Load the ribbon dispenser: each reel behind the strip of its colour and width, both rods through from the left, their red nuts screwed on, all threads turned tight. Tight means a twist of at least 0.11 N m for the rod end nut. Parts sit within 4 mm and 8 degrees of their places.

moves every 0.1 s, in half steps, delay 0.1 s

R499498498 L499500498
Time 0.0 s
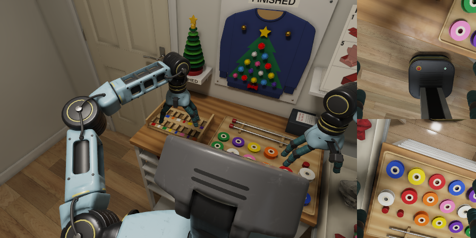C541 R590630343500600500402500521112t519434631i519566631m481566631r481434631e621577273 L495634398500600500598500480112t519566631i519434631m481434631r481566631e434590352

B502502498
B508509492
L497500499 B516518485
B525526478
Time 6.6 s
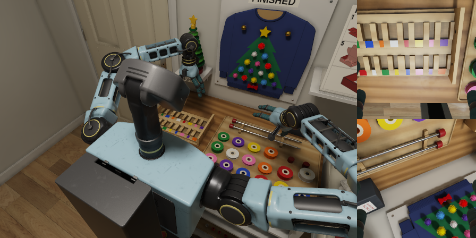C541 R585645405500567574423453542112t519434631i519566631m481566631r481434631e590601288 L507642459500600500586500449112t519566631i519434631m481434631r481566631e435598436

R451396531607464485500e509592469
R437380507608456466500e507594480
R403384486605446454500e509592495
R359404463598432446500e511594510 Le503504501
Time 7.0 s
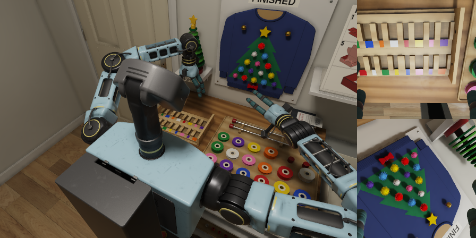C541 R577629413485514598417444495112t519434631i519566631m481566631r481434631e592616283 L507642459500600500586500449112t519566631i519434631m481434631r481566631e435598436

R327428440593422440500e513590525
R307452422589412431500e516582551
R301484409583408420500e519570570
R307524403574406409500e522552587
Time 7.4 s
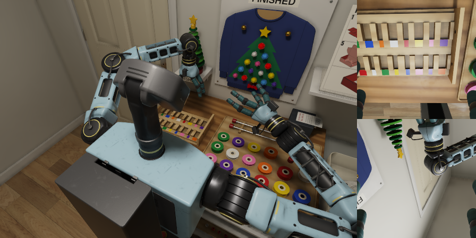C541 R551613405445474579420491441112t519434631i519566631m481566631r481434631e594630286 L507642459500600500586500449112t519566631i519434631m481434631r481566631e435598436

R327568405562408400500e519538603
R356608411552410392500e519514610
R395638425543416384500e516494614
R438656443535424379500e512474614
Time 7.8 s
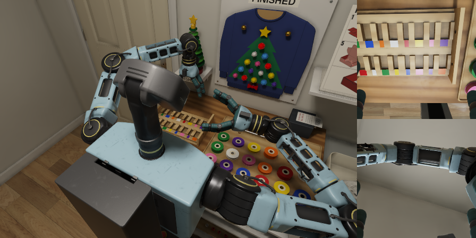C541 R521621388405494530471551419112t519434631i519566631m481566631r481434631e597638300 L507642460500600500586500449112t519566631i519434631m481434631r481566631e435598436

R486658464529436376500e507460605
R528646484524446376500e502448597
R559624502520458381500e498440583
R582598516519468387500e494438576
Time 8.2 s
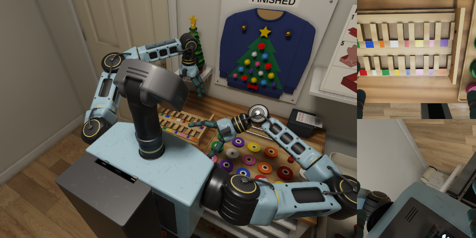C541 R516652380423563494551557435112t519434631i519566631m481566631r481434631e598630321 L507642460500600500586500449112t519566631i519434631m481434631r481566631e435599436

R593570526518478396500e488436563
R593544531516484406500e488440551
R586524531516490421500e487446540
R572508527513494436500e488454530
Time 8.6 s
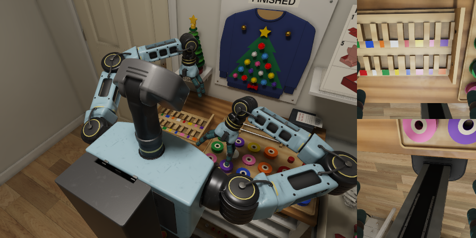C541 R530664384466594494581526448112t519434631i519566631m481566631r481434631e597622328 L507642460500600500586500449112t519566631i519434631m481434631r481566631e435598436

R556500520509496453500
R536496514507498468500
R518498508
R505498501
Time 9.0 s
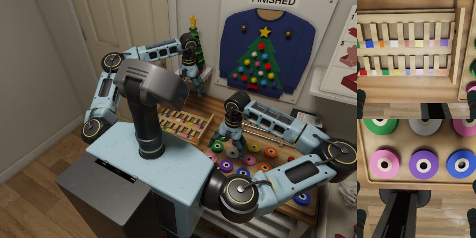C541 R542665388497600499587502451112t519434631i519566631m481566631r481434631e595616332 L507642460500600500586500449112t519566631i519434631m481434631r481566631e435598436

R500498500501500497500
hold
hold
hold
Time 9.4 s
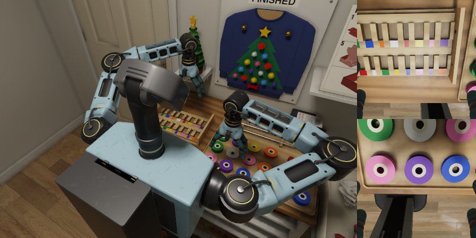C541 R543665389500600500587500451112t519434631i519566631m481566631r481434631e595616333 L507642460500600500586500449112t519566631i519434631m481434631r481566631e435598436

hold
R498500497
R497498495
hold
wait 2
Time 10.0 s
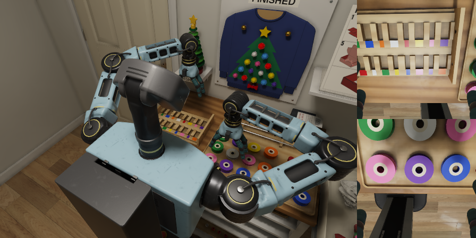C541 R543665388500600500587500451112t519434631i519566631m481566631r481434631e595615333 L507642460500600500586500449112t519566631i519434631m481434631r481566631e435598436

R499520498t500503500i500497500m500497500r500503500 L500500496499494498500t500497500i500504500m500504500r500496500
R499542498t500512500i500488500m500488500r500512500 L502504492497488499500t500488500i500512500m500512500r500488500
R499566498t500512500 L506508487495480499500t500488500i500512500m500512500r500488500
R499578498t500511500i500489500m500489500r500511500 L508512482492474498500t500489500i500511500m500511500r500489500
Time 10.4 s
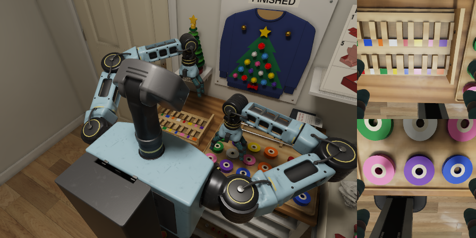C541 R543669388500600500587500451101t519442632i519559632m481559632r481441632e595617333 L507642459500600499588499453101t519558631i519441632m481441632r481559631e435599436

R499578498t500511500i500489500m500489500r500511500 L510516478492466498500t500489500i500511500m500511500r500489500
R499566498t500511500i500489500m500489500r500511500 L511518475489462497500t500498500i500503500m500503500r500497500
R499542498t500511500i500489500m500489500r500511500 L511518475489458497500t500495501i500509501m500509501r500491501
R499520498t500510500i500489500m500489500r500511500 L511518472488456495500t500497500i500504500m500504500r500496500
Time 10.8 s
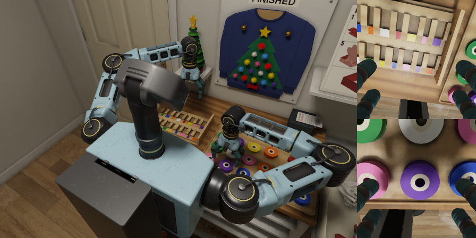C541 R543682388500600499587500451075t519456631i519546632m481546632r481454632e596622333 L509645455502600494596496471082t519549631i519451631m481451631r481549631e435600436

Rt500504500i500491500m500491500r500509500 L512520474488456495500
Rt500504500i500496500m500496500r500504500 L511520472486456497500t500501499i500499499m500499499r500501499
Rt500502500 L511520472486456497500t500497500i500506500m500506500r500494500
R499500498t500506499i500494499m500494499r500506499 L511520472488456495500t500501500i500499500m500499500r500501500e494502501
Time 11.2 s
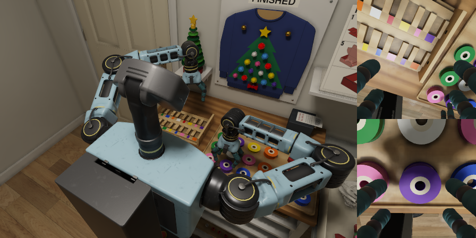C541 R543683388500600500587500451059t519463631i519538632m481538632r481462632e596623333 L512649451507599488600493497076t519546631i519454631m481454631r481546631e434601437

Rt500502499i500497499m500497499r500503499 L512520474488456495500t500496500i500505500m500505500r500495500
Rt500499500i500499500m500499500r500501500 L511518472489456497500t500500499i500498500m500498500r500502500
L511520472487456498500
L511520472486456497500t500501500
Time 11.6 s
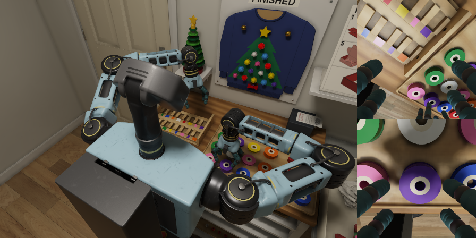C541 R543683388500600500587500451054t519465631i519535631m481535631r481465631e596624333 L514652446512598483597492523071t519544631i519457632m481457632r481543632e433602437

L512520474488456495500
L512518474488456495500
L511518472488456495500
L511520472486456497500
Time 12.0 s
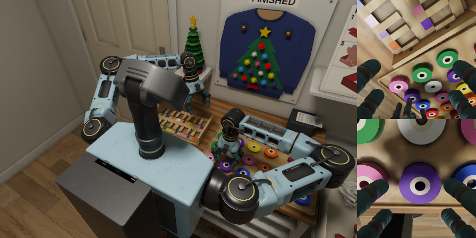C541 R543683388500600500587500451056t519464631i519536631m481536631r481464631e596624333 L517656442520596480586493551073t519545631i519455632m481455632r481545632e430603438

L510520473486456497500
L511520472488456495500
L511520472489456497500
L511518472489456497500
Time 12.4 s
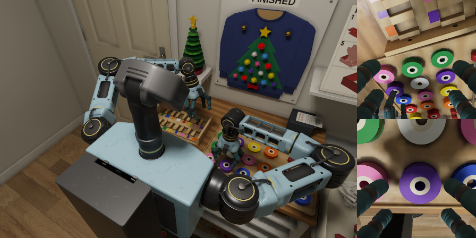C541 R543683388500600500587500451056t519464631i519536631m481536631r481464631e596624333 L519659438526594480572495570073t519545631i519455632m481455632r481545632e429604438

L511516475489462497500
L508514479491468496500
L506510483493476497500
L503508486495482499500
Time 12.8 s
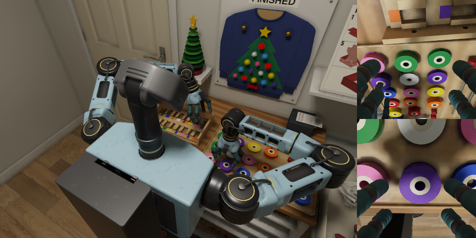C541 R543683388500600500587500451056t519464631i519536631m481536631r481464631e596624333 L521662434532593481554499584073t519545631i519455632m481455632r481545632e427604438

hold
hold
hold
hold
hold
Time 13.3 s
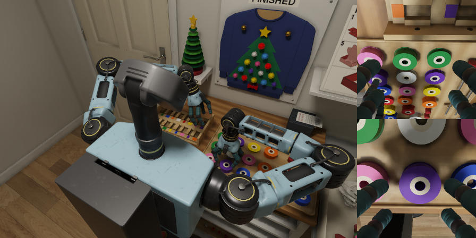C541 R543683388500600500587500451056t519464631i519536631m481536631r481464631e596624333 L521663433534592481549500587073t519545631i519455632m481455632r481545632e427604438

hold
hold
L498498497
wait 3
R503516498
R506532499
R508544498
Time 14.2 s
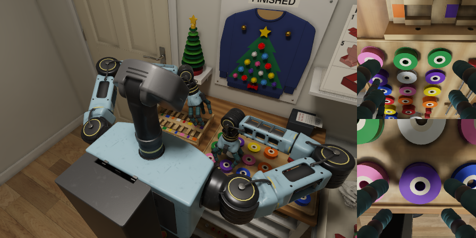C541 R543684388500600500587500451056t519464631i519536631m481536631r481464631e596624333 L521663433534592481549500587073t519545631i519455632m481455632r481545632e427604438

R506544499t500505500i500495500m500495500r500505500e500512500
R503544498
R502538499t500505500i500495500m500495500r500505500
R499526498t500502500i500498500m500498500r500502500
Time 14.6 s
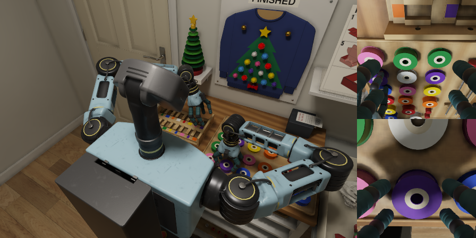C541 R544693388500600500587500451048t519468631i519532631m481532631r481468631e596627333 L521663433534592481549500587073t519545631i519455632m481455632r481545632e427604438

Rt500504499i500493499m500493499r500507499
Rt500510498i500485497m500484497r500516497
Rt500515496i500477493m500476493r500524493
Ri500477493
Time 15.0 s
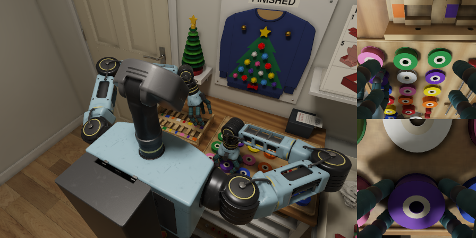C541 R544695388500600500587500451043t519470631i519530631m481530631r481470631e596628333 L521663433534592481549500587073t519545631i519455632m481455632r481545632e427604438

R499496498
R499478498503500501500i500479494
R500456500505500504500
R500432507509500515500m500479494
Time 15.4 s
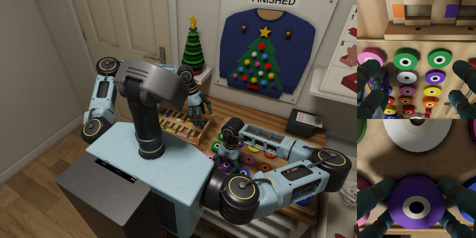C541 R544694388500600500587500451041t519471630i519529631m481529631r481470631e596627333 L521663433534592481549500587073t519545631i519455632m481455632r481545632e427604438

R501418518514500527500
R501420544519500535500
R501430569522500541500
R501444595525500541500
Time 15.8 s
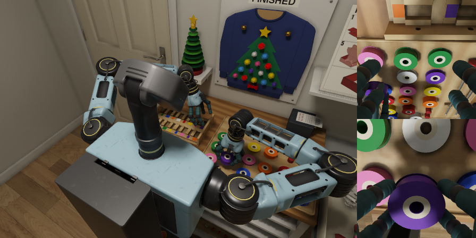C541 R544680393484598509586518452041t519471630i519529631m481529631r481470631e598625326 L521663432534592481549500587073t519545631i519455632m481455632r481545632e427604438

R499456612526500543500
R492464616526502543500
R483468612526502543500e488520542
R463474599526502543500
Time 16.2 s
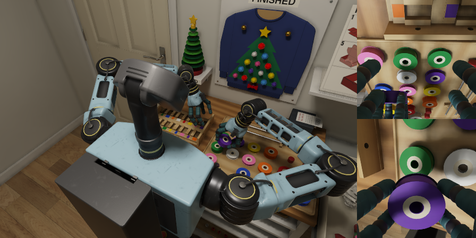C541 R544674409463591520579542455041t519471630i519529631m481529631r481470631e597627329 L521663433534592481549500587073t519545631i519455632m481455632r481545632e427604438

R444480582525500541500
R436486561520500534500
R439492543518502526500
R459494525512502516500
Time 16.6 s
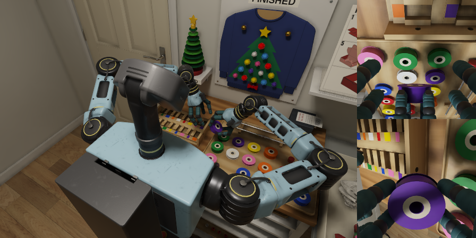C541 R536669425444577531567564462041t519471630i519529631m481529631r481471631e594631336 L521663433534592481549500587073t519545631i519455632m481455632r481545632e427604438

R477498509
R491500501502500503500
hold
hold
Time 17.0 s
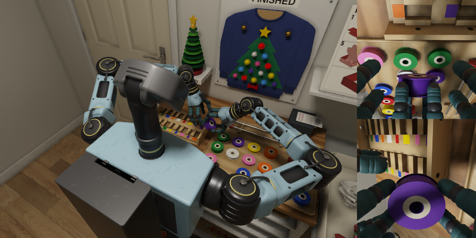C541 R531669428439571535562570465041t519471630i519529631m481529631r481471631e593633338 L521663433534592481549500587073t519545631i519455632m481455632r481545632e427604438

hold
L504510495t500495500i500504500m500504500r500496500
L509520492
R499498498 L513528490e517504501
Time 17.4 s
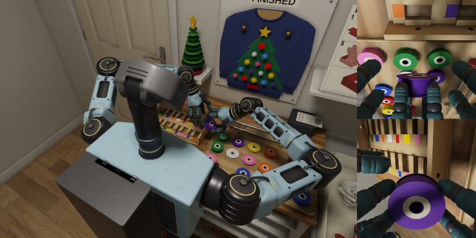C541 R531669428438571535562571465041t519471630i519529631m481529631r481471631e593633338 L522664432534592481549500587070t519542631i519457632m481457632r481544632e427604438

L514530489t500498500i500502500m500502500r500498500
L511528491t500494499i500508499m500508499r500492499
L509524492t500495500i500509500m500509500r500491500
L506516494t500495500i500504500m500504500r500496500
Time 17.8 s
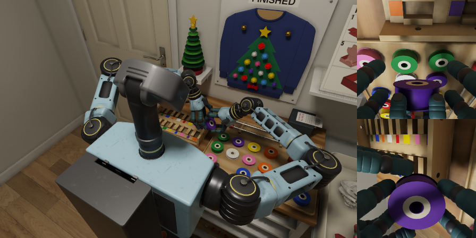C541 R531669428438571535562571465041t519471630i519529631m481529631r481471631e593633338 L524669431533592481549500587059t519537631i519462631m481462631r481538631e430605438

Lt500499501
Lt500497500i500504499m500505499r500494499
Rt500509498i500484496m500484496r500516496 Lt500494499i500510498m500511498r500489498
Rt500503500i500495499m500494499r500506499 Lt500492499i500513498m500514498r500485498
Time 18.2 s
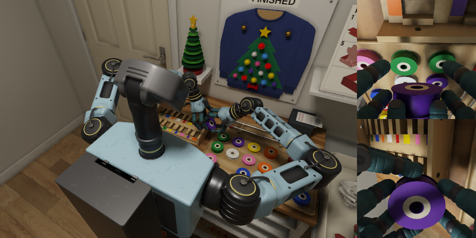C541 R531669428438571535562571465041t519471630i519529631m481529631r481471631e593633338 L525670431534592481549500587051t519533631i519467631m481465631r481536631e431606439

Rt500499500i500501500m500501500r500499500 Lt500494499r500486498
Rt500497500i500503500m500503500r500497500 Lt500503501i500495501m500503500r500496500
Rt500495500i500505500m500505500r500495500
Rt500491500i500509500m500509500r500491500 Lr500495500
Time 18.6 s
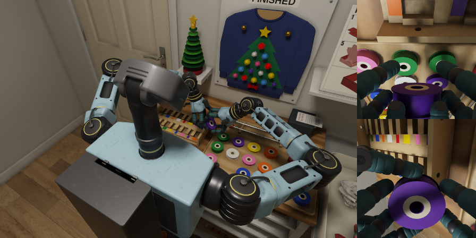C541 R531669428438571535562571465047t519469631i519532631m481532631r481468631e593633338 L525670431534592481549500587040t519529631i519473630m481465631r481536631e431606439

Rr500493500 Lm500505500r500494500
Rt500496500i500504500m500504500 Lr500493500
Rr500499500 Lm500506500r500493500
Lm500507499r500492499
R501496497t499501500i500499500 Lm500508499
R511486491t499505500i500493500m500493500r500507500 Lr500492499
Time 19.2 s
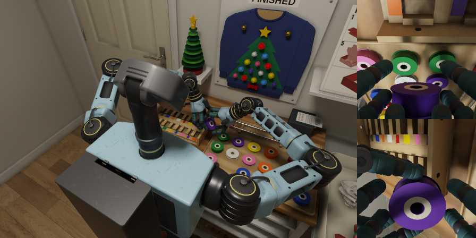C541 R531669428438571535562571465061t519461631i519539631m481539631r481461631e593633338 L525670431534592481549500587048t519532631i519468631m481464632r481535632e431606439

R525474483t500503500i500497500m500497500r500503500 Lm500509499r500491499
R542470477497500495500t500506500i500491499m500491499r500509499 Lm500510499
R558478472494500490500t500499500i500501500m500501500r500499500 L497500499
R578494467488500479500m500501500 L499498510503498505500m500511499r500490499
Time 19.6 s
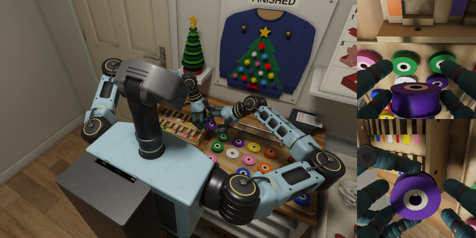C541 R534666426439571535562570465053t519465631i519534631m481535631r481466631e595632335 L525670431534592481549500587048t519532631i519468631m481465631r481535631e431606439

R600510464484500470500m500503500 L498498524506498510500
R614520460481500465500 L498496540510500517500m500512498r500489498
R622526458478500462500e507474480 L499496554514500524500m500512498
R626526458476500460500e505474485 L498494567517500529500m500513498r500488498
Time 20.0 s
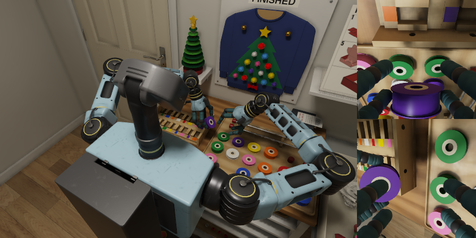C541 R553667419452583528573555459056t518464631i519536631m481536631r481464631e597628329 L525670436527595484549500587048t519532631i519468631m481465631r481535631e435604438

R628526457475500459500e504478491 L498494575520500534500
R628528457477500458500e503484493 L498496578521500536500m500513498r500487498
R625528456477500458500e500486496 L497498576521500536500m500514498
R619536457477500458500e498486501 L493506567521500536500m500514497r500486497
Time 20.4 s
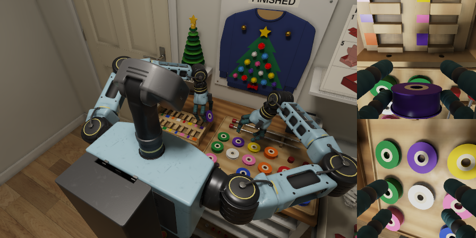C541 R572671413470594517581535454056t518464631i519536631m481536631r481464631e597625327 L524670447511599493549501587048t519532631i519468631m481465631r481535631e444603436

R609544461475500459500e499494505 L488514554519500533500m500515497
R588552468479500464500 L485522537518500526500r500485497
R566550477484500470500 L484522524514500520500m500515497
R538536486490500480500 L488516512510500513500m500516497r500484497
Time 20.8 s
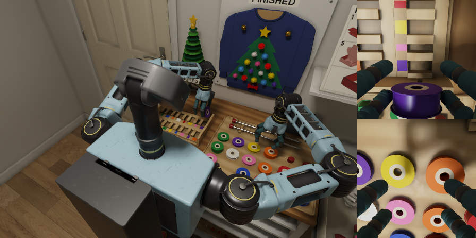C541 R593680406493600503587508451056t518464631i519536631m481536631r481464631e597624327 L522672458490599505549501587048t519532631i519468631m481466631r481535631e456604432

R516518493 L491508505
Lm500517497r500483497
hold
Lr500482497
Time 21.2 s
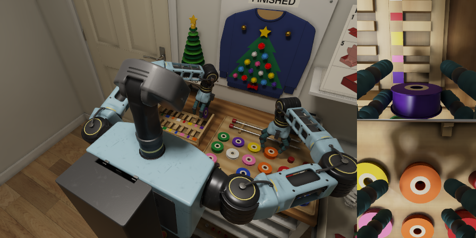C541 R597683404500600500587501451056t518464631i519536631m481536631r481464631e597625327 L521674459486599508549500587048t519532631i519468631m481466631r481535631e457605432

Lm500518497
Lr500481497
hold
R496498500 Lm500519496r500480496
hold
Lm500520496r500480496
hold
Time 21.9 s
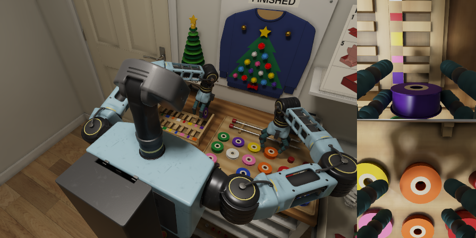C541 R597683405500600500587500451056t518464631i519536631m481536631r481464631e597625328 L521674459486599508549500587048t519532631i519468631m481466631r481534631e457605432

Lm500521496r500479496
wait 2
R503516498 L498514497m500522495r500478495
R508532498 L500528496
R508544498 L501538495m500523495r500477495
R506546499t500505500i500495500m500495500r500505500 L502540496500498500500
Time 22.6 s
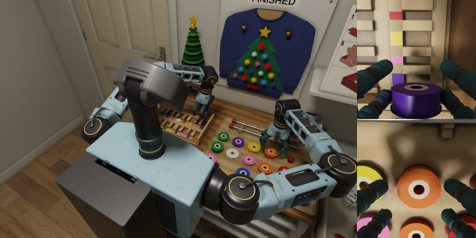C541 R598687405500600500587500451056t518464631i519536631m481536631r481464631e597625328 L521677459486599508549500587048t519532631i519468631m481466631r481534631e457606432

R502544499 L501534497
R499540498t500505500i500495500m500495500r500505500 L497528499m500524495r500476495
R499526498t500505500i500495500m500495500r500505500 L496518500m500524494
Rt500502500r500504499 L495512499m500525494
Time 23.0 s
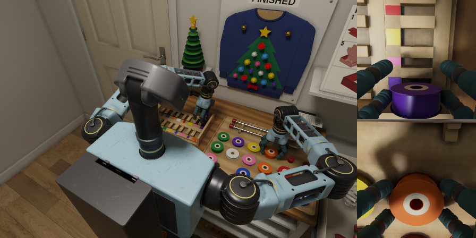C541 R598694405500600500587500451047t518469631i519532631m481532631r481468631e597628328 L522683458486599508548500588048t519532631i519468631m481466631r481534631e458609432

Rt500507499i500488498m500488498r500512498 L494506501r500475494
Rt500512497i500480494m500479494r500521494 L490504503
R497500499t500514496i500477493m500477493r500523493 L494506501503500505500m500526494
Rt500513497i500479494m500478494 L499506498506500510500r500474494
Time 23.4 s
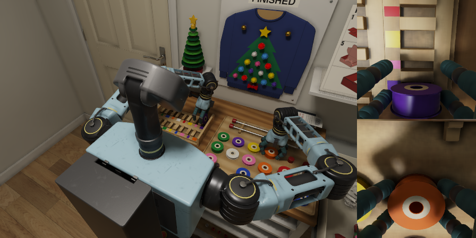C541 R598695404500600500587500451042t519471630i519529631m481529631r481470631e597629328 L521684459486599508548500588048t519532631i519468631m481466631r481534631e458609433

L506510494510500517500m500526493
Rr500522494 L511512491513500522500t500506500i500494500m500521495r500480496
L511512491514500524500t500515500i500485500m500511499r500490499
L510512489514500524500m500508499r500492499
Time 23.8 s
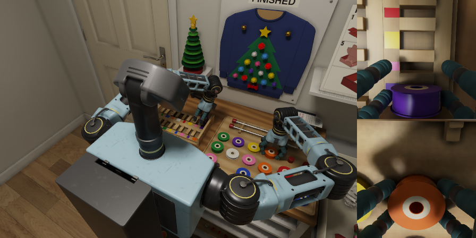C541 R598695404500600500587500451041t519471630i519529631m481529631r481470631e597629328 L523686458474596514548500588059t519538632i519463631m481466631r481534631e466612429

L505508492m500506500r500494500
L502506496505500509500m500504500r500496500
Lm500502500r500498500
R497498499 Lm500499500r500501500
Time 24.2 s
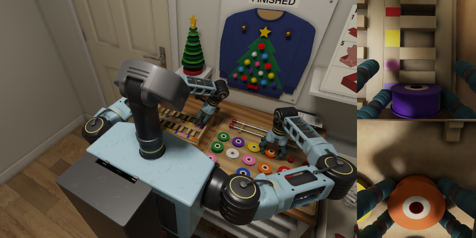C541 R598695404500600500587500451041t519471630i519529631m481529631r481470631e597629328 L524687458467593518548500588077t519547631i519454631m481465632r481535632e471614426

R497486499 Lm500498500r500503500
R497472499501500502500 Lm500496500r500505500
R493460500503500505500 Lm500495500r500507500
R488454500505500509500 Lm500492500r500509500
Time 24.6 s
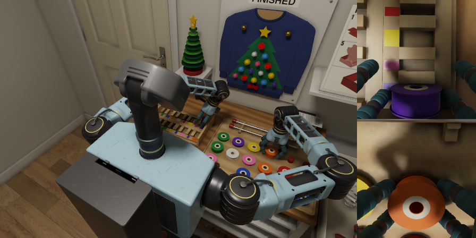C541 R598693405499600501587501451041t519471630i519529631m481529631r481470631e597628328 L524688458467593518548500588077t519547631i519453631m481462632r481539632e471614426

R480450505508500514500 Lm500492499
R472448507511500519500 L496494498r500505499
R461454512512500523500 L496478500
R448460515514500527500 L496458500499500498500
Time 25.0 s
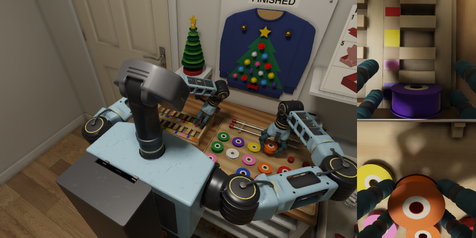C541 R595684406491599506586511451041t519471630i519529631m481529631r481470631e598627326 L524687458467593518548500588077t519547631i519453631m481454631r481546631e471614426

R439466518515500529500 L495442499495500491500
R433468521516500528500 L497434495491500485500
R429468521516500528500 L502432487486500473500
R427470522516500528500 L510436478482500466500i500501500m500502500r500499500
